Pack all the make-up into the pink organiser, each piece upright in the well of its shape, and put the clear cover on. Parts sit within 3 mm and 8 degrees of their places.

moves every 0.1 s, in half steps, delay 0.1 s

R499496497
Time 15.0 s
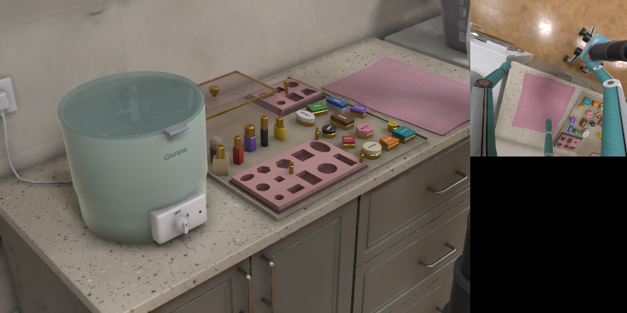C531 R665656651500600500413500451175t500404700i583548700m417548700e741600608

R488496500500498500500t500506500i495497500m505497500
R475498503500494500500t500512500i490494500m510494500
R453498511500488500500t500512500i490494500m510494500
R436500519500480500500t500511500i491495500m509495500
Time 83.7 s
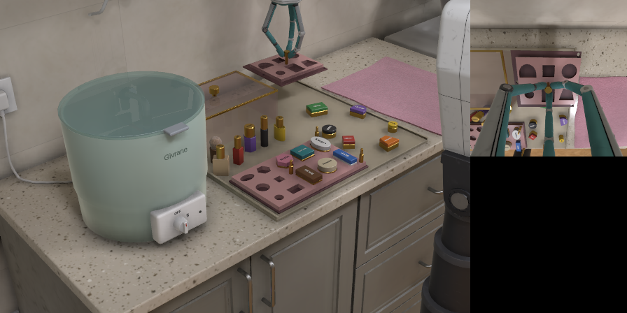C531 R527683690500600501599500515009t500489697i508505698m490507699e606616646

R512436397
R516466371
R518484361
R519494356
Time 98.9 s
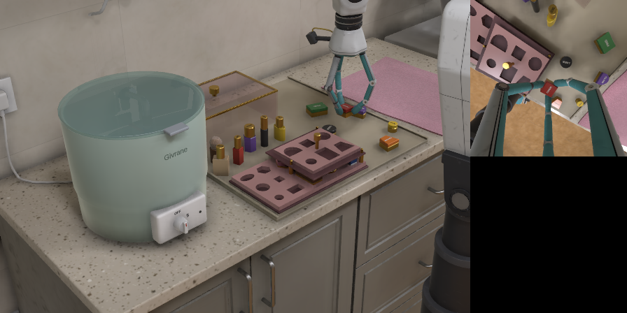C531 R555693618501600499581500559026t500483697i517510699m482510699e639625646

R484476488500546500500e486492503
R482478487501546498500t500508498m519493494
R481480486501548498500
R479482485500548500500
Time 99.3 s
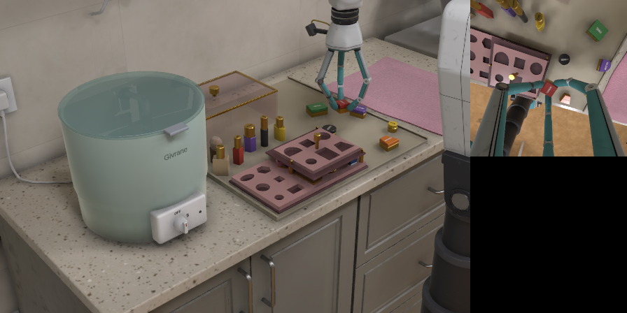C531 R553690617501600499592499539026t500483697i517510699m482510699e635624647

R476484485500548500500
R477488484500548500500
R477490484499548497500
R476492482499546497500
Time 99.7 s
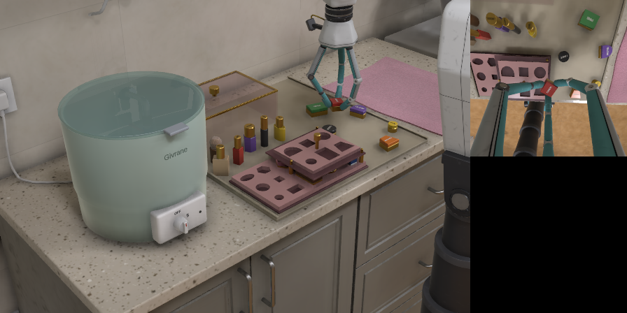C531 R549688615501600498599499513026t500483698i517510699m482510699e631625647

R475494484501546498500
R476496482500548500500
R476498482500548500500m520494493
R476500482500548500500
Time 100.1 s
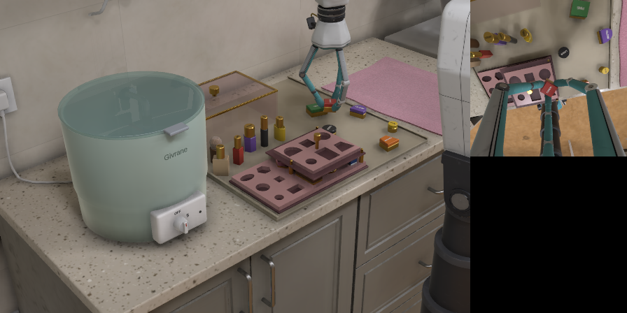C531 R545688613501600498599499486026t500483698i517510699m482510699e626626646

R475500484501548498500
R475502484501548498500
R476502482501546498500
R477504484501546498500
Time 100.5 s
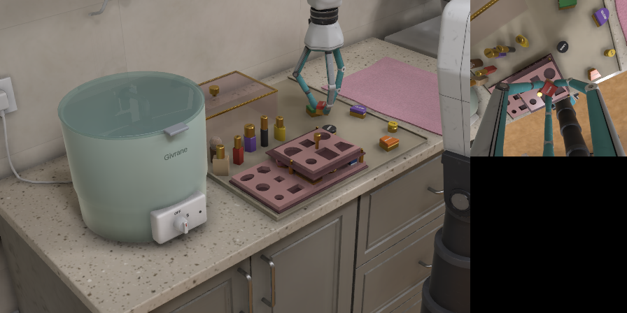C531 R541688611502600498592498460026t500483697i517510699m482510699e621628646

R477506484500544500500
R476508485500542500500t500507498i479493492
R477510484500538500500
R479512485501534498500
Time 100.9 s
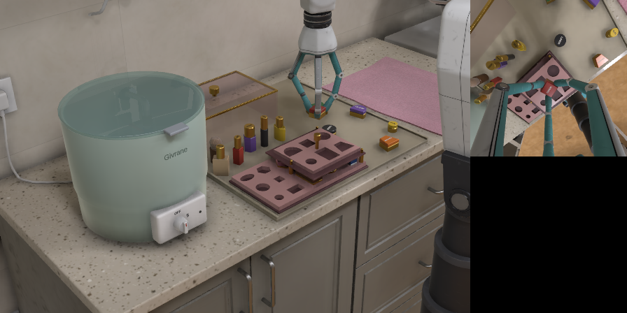C531 R537690608501600497580497440026t500483698i517510699m482510699e617630645

R481514486501530498500
R482518487501526498500
R486520489500524500500
R487522490500518500500
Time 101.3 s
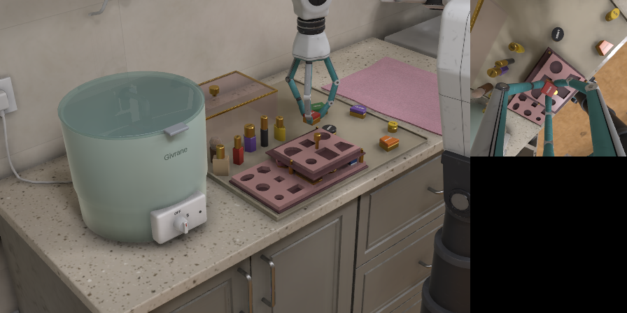C531 R535693607502600497569497428026t500483698i517510699m482510699e613632644

R491522492500514500500
R494516494
R498508496500506500500
hold
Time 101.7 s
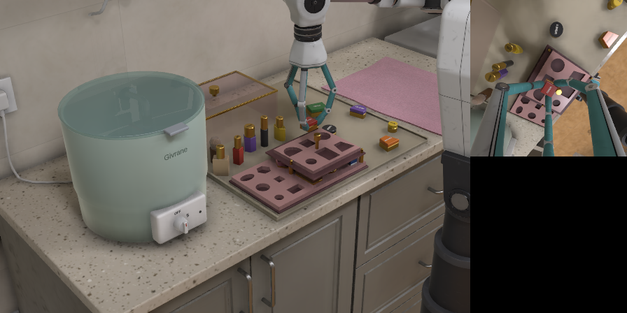C531 R533696606502600497565496424026t500483698i517510699m482510699e613634643

hold
hold
R499506494
R499516494502502501500
R499526494
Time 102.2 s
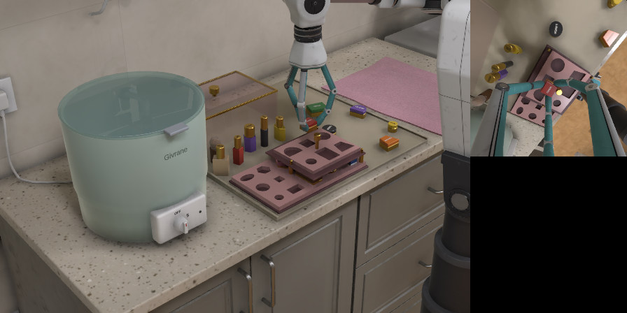C531 R533697606502600497564496423026t500483698i517510699m482510699e613635643

R499528497
R499520497
R499510497500500500500
hold
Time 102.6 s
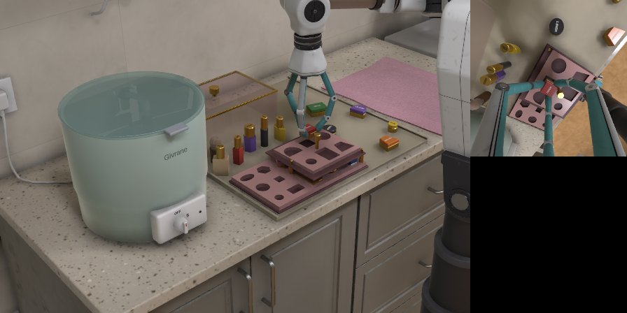C531 R533701606501600497563497423026t500483698i517510699m482510699e613636642

Rt500506499m521493493
hold
hold
Ri479494493
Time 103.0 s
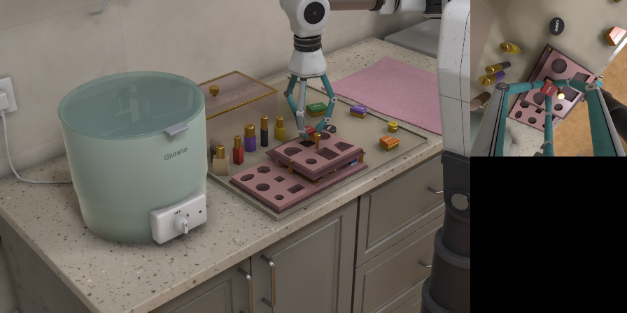C531 R533701606501600497563497423026t500483698i517510699m482510699e613636642

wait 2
R499500497500498500500
R499504497500496500500
R498510499
R499512497500496500500
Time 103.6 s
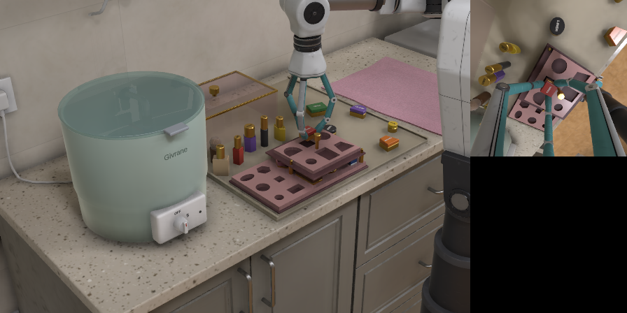C531 R533702606502600497564497424026t500483698i517510699m482510699e613637642

R501512498
R501512498
R501512498
R499512497
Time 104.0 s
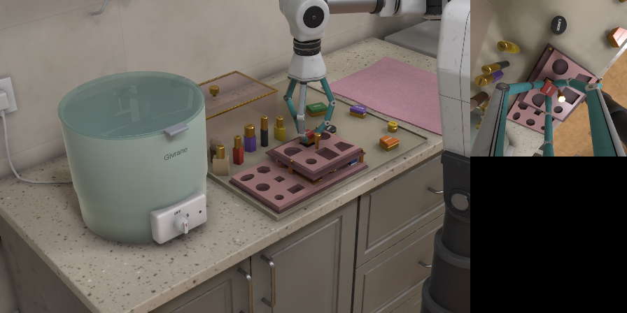C531 R533704606502600497565497424026t500483698i517510699m482510699e613637642

R499512497
R499512497
R499510497
hold
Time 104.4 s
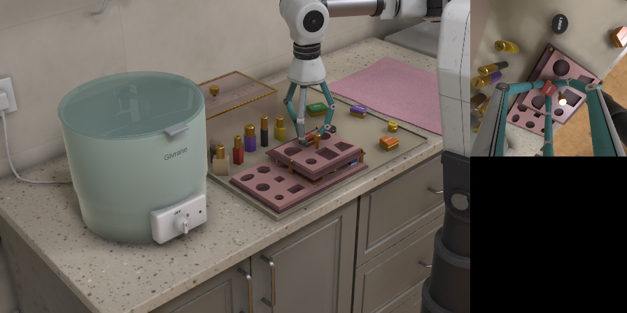C531 R533706606502600497565497424026t500483698i517510699m482510699e614638642

hold
Rt500505499i484496495m516495495
R500502496t500502500i494498499m505498499
Rt500499500i501500500m499500500
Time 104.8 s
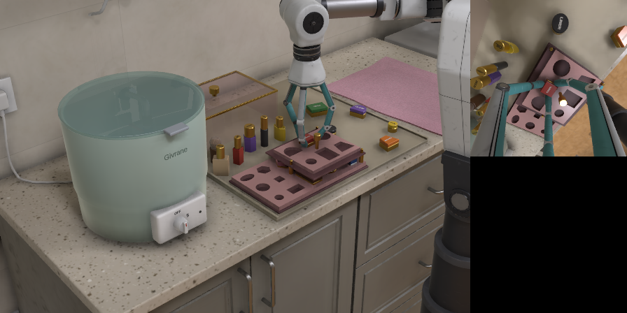C531 R533707606502600497565497424026t500483698i517510699m481510699e613638642

R502500497t500498500i501501500m499501500
Rt500498500i502501500m499501500
R501498498t500497500i502502500m499501500
R501490498t500496500i503502500m498502500
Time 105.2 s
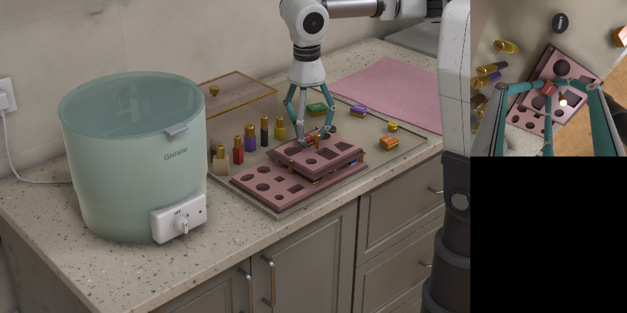C531 R533707606501600497565497424032t500480698i520511699m479511699e614638642

R501480498t500496500i503502500
R501458498t500497500
R507436500t500498501
R524412510t500498501
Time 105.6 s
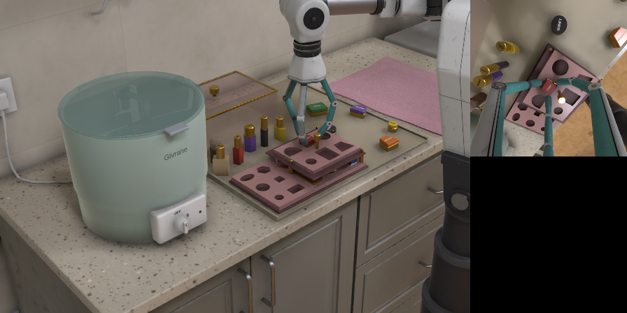C531 R533702606501600497565497424038t500476698i522513699m477513699e614636642

R547400522t500500501i499500501m502499500
R578412541t500502500i497499500m503498500
R603432554503502499500t500507499i491495498m510495498e617448521
R621460563t500501500i499499500m501500500
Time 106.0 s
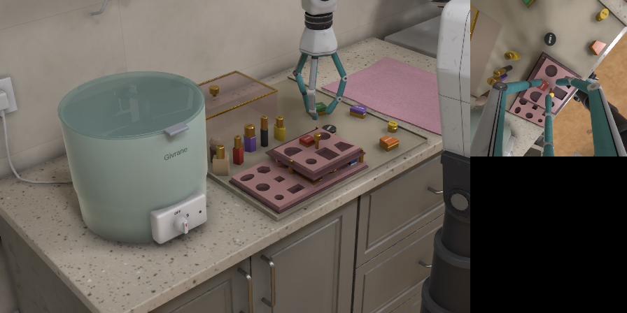C531 R543688612501600498565497424030t500478699i518511699m482510699e624629646

R628478568t500506499i494496499m506497499
R631494570t500497501i504502502m496502502
R631504570502500501500i503502501m497502501
R631516570t500496501
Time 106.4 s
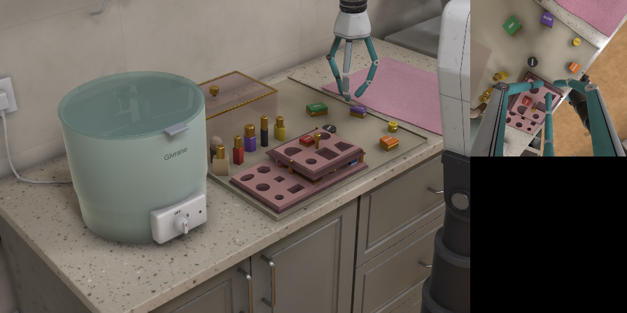C531 R564686624501600498565498424030t500478699i519511699m482511699e649622645

R626532566502502501500
R616556560
R599580552503502499500
R575596539
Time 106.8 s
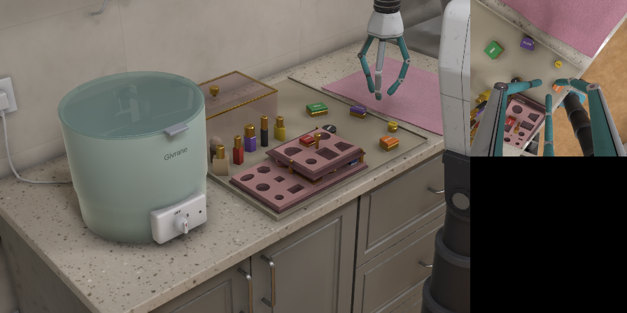C531 R583694634500600499564499423033t500477700i520512700m480512699e671616638

R551600524
R528584512
R514564504
R504538500
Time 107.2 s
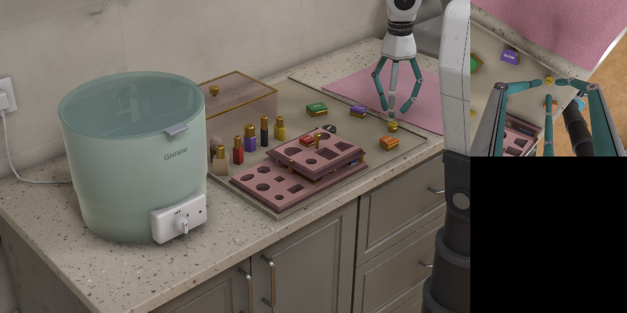C531 R590709638500600500564499423033t500477700i520512700m480512699e676617635

hold
hold
hold
hold
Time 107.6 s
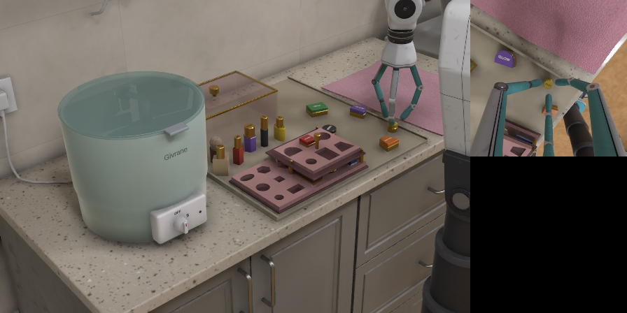C531 R590711638500600500564500423033t500477700i520512700m480512699e676617635

R500504496
R501510494
R501518494
R500522496
R499522497
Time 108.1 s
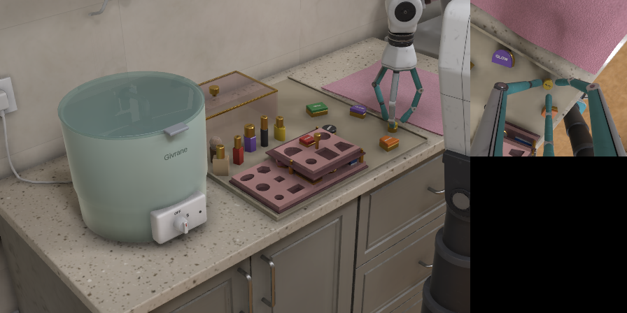C531 R590714637500600500564500423033t500477700i520512700m480512699e675618635

R499518497
hold
hold
hold
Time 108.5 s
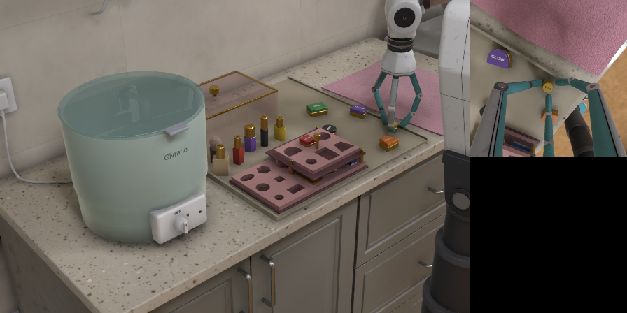C531 R590716637500600500564500423033t500477700i520512700m480512699e675619636

Rt500503500i497498500m502498500
Rt500505500i493496500m507496500
Rt500505500i496497500m504497500
Rt500505500i495497500m504498500
Rt500501500i496498500m504498500
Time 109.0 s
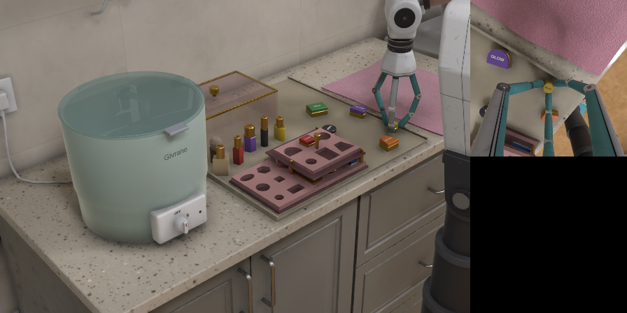C531 R590716637500600500564500423023t500482700i515509700m485509700e675619636

Rt500505498i493496497m507496497
Rt500510496i487492494m512493495
Rt500511496i486492494m513492495
Ri487492495
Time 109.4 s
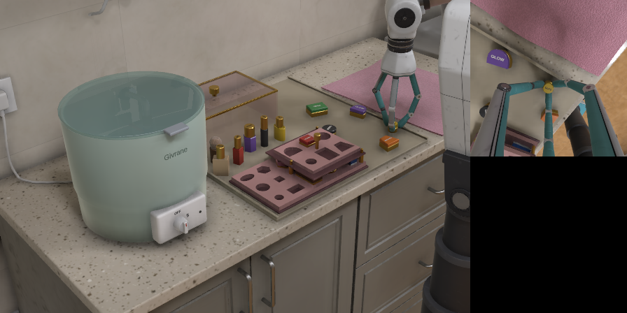C531 R590716637500600500564500423019t500484699i513508699m487508699e675619636

hold
hold
R499484497
R498466496
R495440492
